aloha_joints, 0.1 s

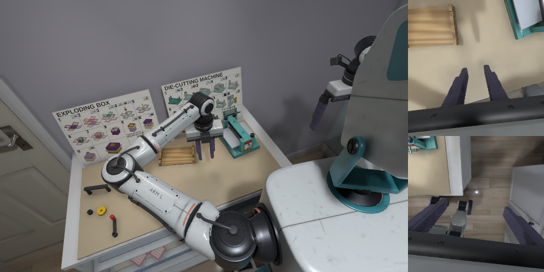R joints 122 51 -95 112 -63 101 -119, 380 -219 256, 0 0 -100, 2 -100 0, 128. L joints 90 51 -81 108 93 -98 -124, 435 231 127, 0 0 -100, -3 -100 0, 37. Torso joints 353. Base. Camera -76 295 784, 68 -8 -73, -18 -98 -6
[1.569, 0.895, -1.415, 1.891, 1.624, -1.717, -2.168, 0.29, 2.130, 0.894, -1.654, 1.948, -1.107, 1.767, -2.075, 1.00, 0.353, 0.000, 0.000, 0.000]

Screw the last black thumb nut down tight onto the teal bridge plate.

[1.569, 0.893, -1.416, 1.891, 1.624, -1.718, -2.166, 0.29, 2.130, 0.897, -1.653, 1.950, -1.107, 1.766, -2.075, 1.00, 0.353, 0.000, 0.000, 0.087]
